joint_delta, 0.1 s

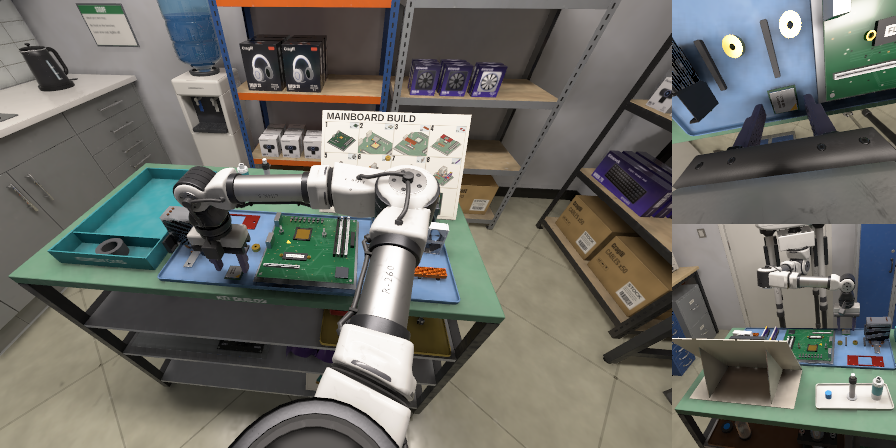R joints 37 101 -92 110 -81 85 90, 684 151 40, 0 0 -100, -29 -96 0, 54. Torso joints 623. Base. Head -11 43. Camera 251 -16 540, 72 -14 -68, -20 -98 0

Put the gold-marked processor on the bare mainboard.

R498492491496495496491500 B500500500
